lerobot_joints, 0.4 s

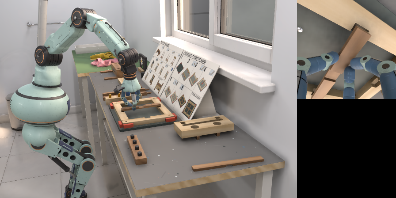R joints 55 44 75 19 62 -154, 341 -458 52, 6 15 -99, 0 99 15, 18, tips 0 -23 146, 8 11 142, -9 11 143. Torso joints 190. Base. Camera 46 -1919 585, 24 92 -32, 96 -26 -5
{"j1.pos": 54.8, "j2.pos": 43.5, "j3.pos": 75.2, "j4.pos": 18.7, "j5.pos": 61.7, "j6.pos": -154.1, "grip.pos": 12, "thumb_x.pos": 0.0, "thumb_y.pos": -22.8, "thumb_z.pos": 146.0, "index_x.pos": 8.4, "index_y.pos": 10.9, "index_z.pos": 142.5, "middle_x.pos": -8.6, "middle_y.pos": 10.9, "middle_z.pos": 142.6, "t1.pos": 189.6, "forward.pos": 0.0, "left.pos": 0.0, "turn_left.pos": 0.0}

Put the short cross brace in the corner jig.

{"j1.pos": 54.7, "j2.pos": 44.2, "j3.pos": 74.9, "j4.pos": 18.8, "j5.pos": 61.5, "j6.pos": -154.2, "grip.pos": 2, "thumb_x.pos": 0.0, "thumb_y.pos": -10.3, "thumb_z.pos": 140.5, "index_x.pos": 4.7, "index_y.pos": 2.8, "index_z.pos": 138.7, "middle_x.pos": -4.8, "middle_y.pos": 3.3, "middle_z.pos": 139.5, "t1.pos": 189.7, "forward.pos": 0.0, "left.pos": -0.1, "turn_left.pos": 0.0}
